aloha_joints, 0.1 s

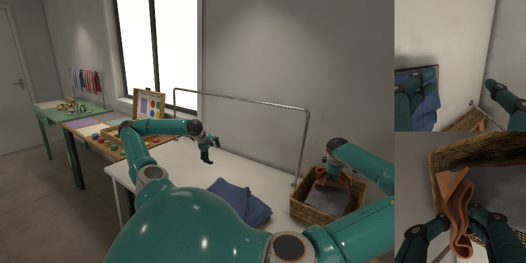R joints 130 70 -90 89 79 -64 -127, 709 -228 177, 60 0 -80, -80 1 -60, 1, tips 0 -13 145, 12 5 147, -12 6 148. L joints 117 99 -65 134 78 -77 -113, 511 270 202, 64 1 -77, 77 0 64, 79, tips 0 49 146, 12 -48 147, -12 -48 147. Torso joints 360. Base. Camera -286 -286 695, 72 60 -36, 64 -77 0
[2.033, 1.736, -1.127, 2.343, 1.362, -1.344, -1.972, 0.63, 0.000, 0.049, 0.146, 0.012, -0.048, 0.147, -0.012, -0.048, 0.147, 2.261, 1.221, -1.578, 1.548, 1.380, -1.111, -2.211, 0.01, 0.000, -0.013, 0.145, 0.012, 0.005, 0.147, -0.012, 0.006, 0.148, 0.360, 0.000, 0.000, 0.000]

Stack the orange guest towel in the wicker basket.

[2.034, 1.736, -1.127, 2.343, 1.362, -1.344, -1.972, 0.63, 0.000, 0.049, 0.146, 0.012, -0.048, 0.147, -0.012, -0.048, 0.147, 2.258, 1.245, -1.603, 1.608, 1.389, -1.111, -2.180, 0.00, 0.000, 0.021, 0.124, 0.012, -0.022, 0.131, -0.012, -0.021, 0.132, 0.360, 0.000, 0.000, 0.000]
